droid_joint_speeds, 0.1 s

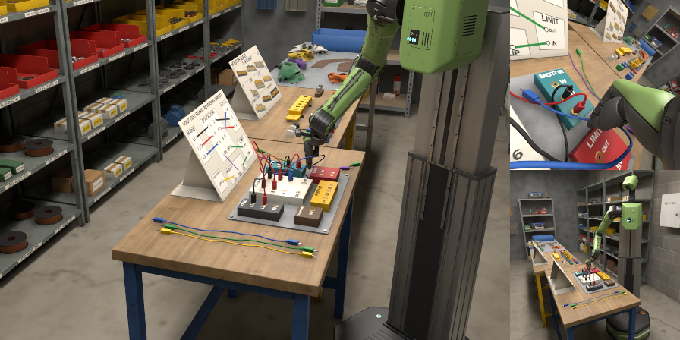R joints -40 32 102 -86 138, 103 -433 852, 1 0 -100, -53 -85 0, 0, tips 15 39 126, 17 52 126, 6 43 67, -10 40 59. Torso joints 906. Base. Camera 1471 997 1676, -57 -72 -40, -79 61 1

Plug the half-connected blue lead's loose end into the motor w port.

[-0.06, 0.04, 0.16, -0.11, 0.04, 1.00, 0.000, 0.000, 0.000, 0.000, 0.000, 0.000, 0.000, 0.000, -0.018, 0.000, 0.009, -0.014, 0.000, 0.000, 0.000, 0.00]
